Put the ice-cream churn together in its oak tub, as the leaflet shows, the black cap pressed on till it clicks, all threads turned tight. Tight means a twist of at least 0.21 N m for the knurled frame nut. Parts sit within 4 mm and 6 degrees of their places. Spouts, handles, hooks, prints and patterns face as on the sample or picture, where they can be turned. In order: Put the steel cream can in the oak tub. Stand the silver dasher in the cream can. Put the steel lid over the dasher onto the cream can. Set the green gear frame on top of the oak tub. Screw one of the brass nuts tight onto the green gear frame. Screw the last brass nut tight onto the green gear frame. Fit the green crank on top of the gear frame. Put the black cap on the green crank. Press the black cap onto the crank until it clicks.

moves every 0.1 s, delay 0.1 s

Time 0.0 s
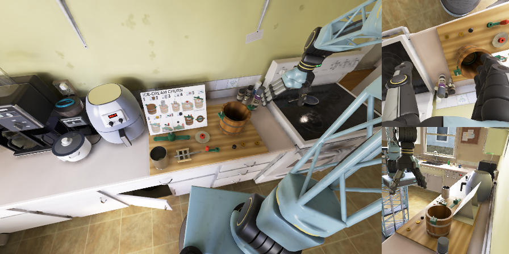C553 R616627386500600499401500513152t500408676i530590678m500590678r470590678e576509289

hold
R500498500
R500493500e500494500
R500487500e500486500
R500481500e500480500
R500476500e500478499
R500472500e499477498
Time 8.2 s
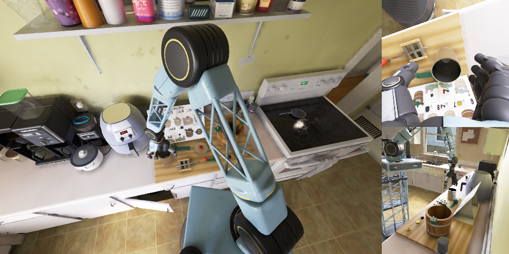C553 R456714354500600500401500513129t500422676i530575678m500575678r470575678e503542329

R500505512t500507500i500495500m500496500r500496500
R500509518i500495500
R500513520i500495500m500496500r500496500
R500517515i500495500m500496500r500496500
R500519508i500495500m500496500r500496500
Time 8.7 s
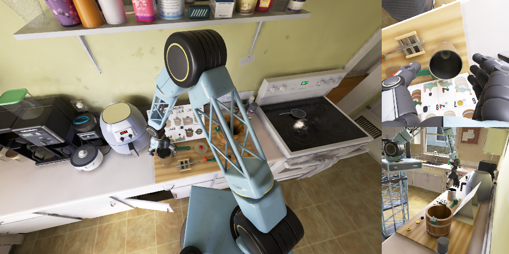C553 R456718361500600499401500513119t500428676i530570678m500571678r470571678e503546334

R500516503t500502500i500495500m500496500r500496500
R500511500t500502500i500495500m500496500r500496500
R500505499t500503500i500495500m500496500r500496500
Rt500503500i500495500m500496500r500496500
Rt500504500i500495500m500496500r500496500
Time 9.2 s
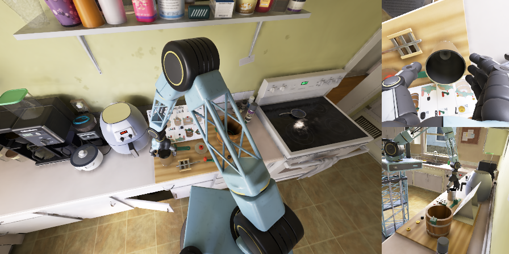C553 R456724362500600500401500513111t500431676i530563678m500565678r470565678e500551338

R501500500t500504500i500495500m500496500r500496500
Rt500504500i500495500m500496500r500496500
Rt500504500i500495500m500495500r500495500
Rt500504500i500495500m500495500r500495500
Rt500504500i500495500m500495500r500495500
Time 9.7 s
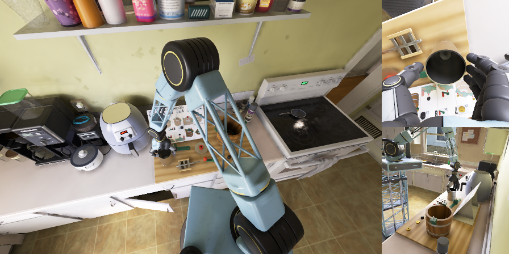C553 R456725362500600500401500513101t500435676i530556678m500560678r470560678e500551337

Rt500504500i500495500m500495500r500495500
Rt500505500i500495500m500500499r500495500
Rt500505500i500495500m500501500r500495500
Rt500505500i500495500m500501500r500495500
Rt500504500i500495500r500495500
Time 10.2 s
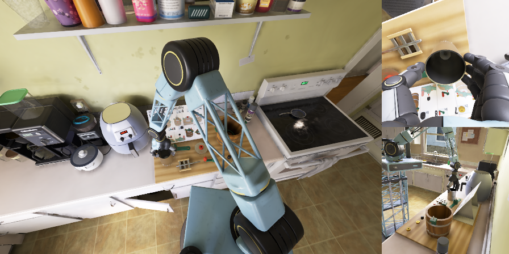C553 R456725362500600500401500513094t500441676i530549678m500558678r470553678e500551337

Rt500499500i500500501r500495500
R500499500r500495500
R500497500r500495500
R500492500t500505500i500498499m500498500r500499500
R501485499t500514500i500494499m500494500r500496499
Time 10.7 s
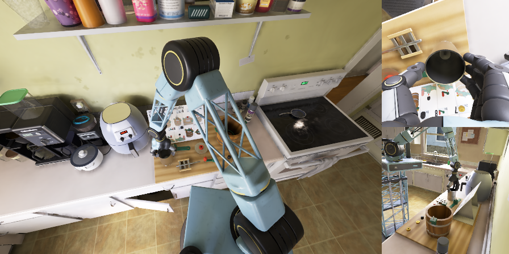C553 R456724362500600500401500513094t500440676i530549679m500558678r470547678e500551337

R501475499t500521499i500490499m500490500r500492499
R500468500t500521498i500490499m500489500r500490499
R500470500t500519497i500488499m500488499r500488499
R500478500t500517497i500486499m500486499r500486499
R500488500t500499501i500500501m500499500r500500501
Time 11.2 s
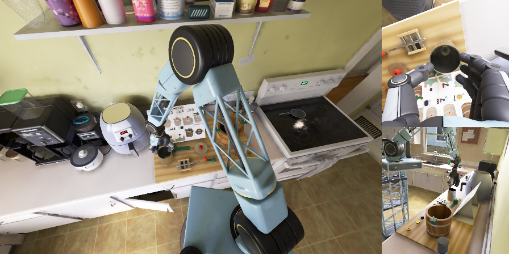C553 R456711362500600500401500513058t500463674i530537677m500545678r470537677e506543333

Rt500498502i500500501m500500501r500500501
Rt500498503i500499501m500499501r500500501
Rt500503501i500495500m500495500r500495500
Rm500495500
Rt500495500i500506500r500505500
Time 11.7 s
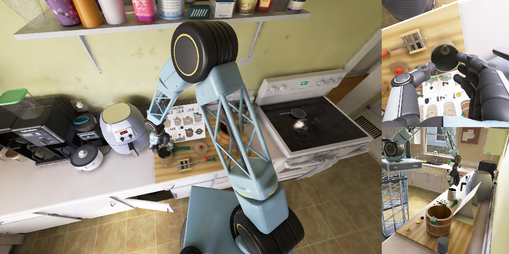C553 R456709362500600500401500513051t500466676i530531678m500540678r470532678e508541332

R500503500t500490500i500511500m500502500r500510500
R500506500t500487500i500514500m500507500r500514500
R500507500t500487500i500513500m500510500r500513500
R500507500t500487500i500512500m500512500r500513500
R500507499t500487500i500512500m500512500r500512500
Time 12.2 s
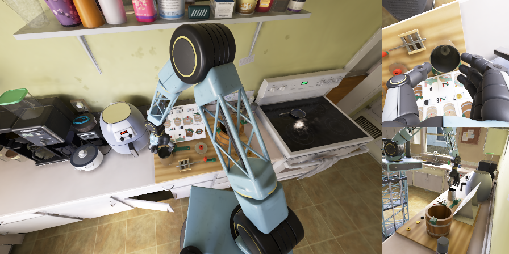C553 R456711362500600500401500513068t500454676i530545678m500545678r470545678e507542333

R500507499t500487500i500512500m500512500r500512500
Rt500487500i500512500m500512500r500512500
Rt500487500i500512500m500512500r500512500
Rt500487500i500512500m500512500r500512500
Rt500486500i500512500m500512500r500512500
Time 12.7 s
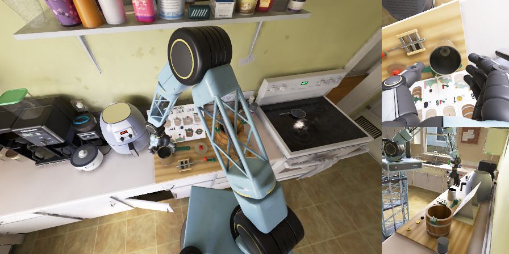C553 R456714362500600500401500513103t500436676i530563678m500563678r470563678e505544334

Rt500486500i500511500m500511500r500511500
Rt500490500
Rt500495500
hold
Rt500500499
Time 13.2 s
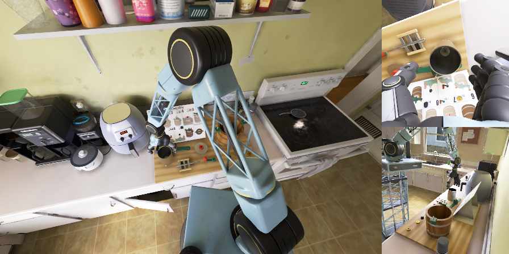C553 R456714362500600500401500513129t500422676i530575678m500575678r470575678e505544334

hold
R500502500t500504500i500499500m500499500r500498500
R500508501t500505500i500496500m500496500r500496500
R501515501
R501521501501501500500i500496500m500496500r500496500
R501522500t500502500i500496500m500496500r500496500
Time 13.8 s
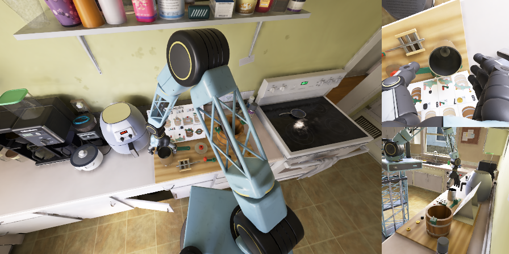C553 R456717363500600500401500513123t500426676i530572678m500572678r470572678e504546335

R500517500t500502500i500496500m500496500r500496500
R500512500t500503500i500496500m500496500r500496500
Rt500503500i500496500m500496500r500495500
Rt500503500i500496500m500496500
Rt500503500i500496500m500496500r500495500
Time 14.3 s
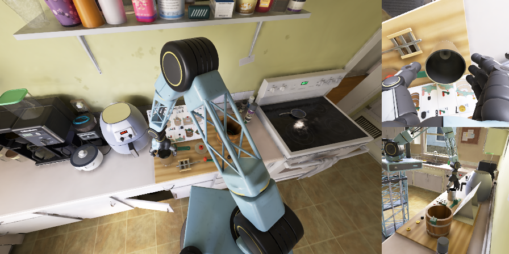C553 R456725363500600500401500514114t500429676i530567678m500567678r470567678e499551337

Rt500504500i500496500m500496500r500495500
Rt500504500i500496500m500496500r500495500
Rt500504500i500496500m500495500r500495500
Rt500504500i500496500m500495500r500495500
Rt500504500i500495500m500495500r500495500
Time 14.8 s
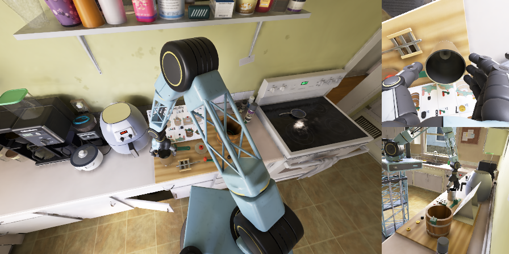C553 R456724363500600501401500514105t500433676i530562678m500561678r470560678e499551337

Rt500504500i500495500m500495500r500495500
Rt500504500i500495500m500495500r500495500
Rt500504500i500495500m500495500r500495500
Rt500505500i500495500m500501500r500495500
Rt500505500i500495500m500501500r500495500
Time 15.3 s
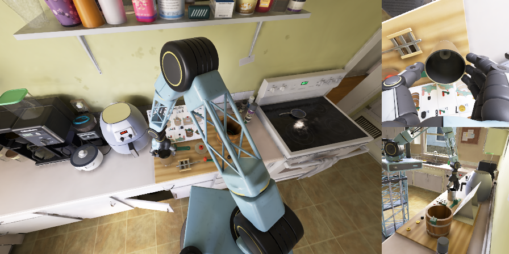C553 R456724363500600501401500514094t500438676i530555678m500556678r470553678e499551337

Rt500505500i500495500r500495500
Rt500499500i500495500r500495500
Ri500495500r500495500
R500499500i500495500r500499500
R500497500t500506500i500498500m500498500r500498500
R501491500t500515500i500496500m500494500r500495500
